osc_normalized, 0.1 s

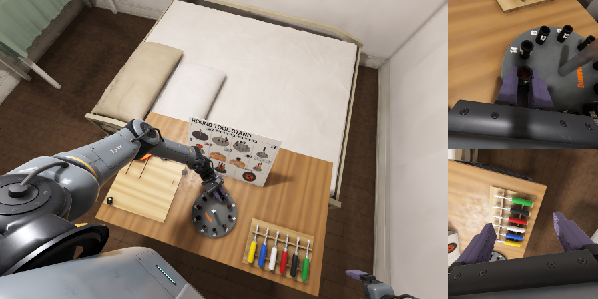R 300 -400 318, 0 0 -100, -71 -71 0, 94. L 298 121 36, -20 -74 -64, -96 26 0, 21. Base. Camera 204 34 1013, 29 22 -93, 61 -79 0

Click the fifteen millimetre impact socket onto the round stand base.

[0.000, 0.000, 0.000, 0.000, 0.000, 0.000, -1.00, -0.001, 0.000, -0.004, 0.000, 0.000, 0.000, 1.00, 0.000, 0.000, 0.000]
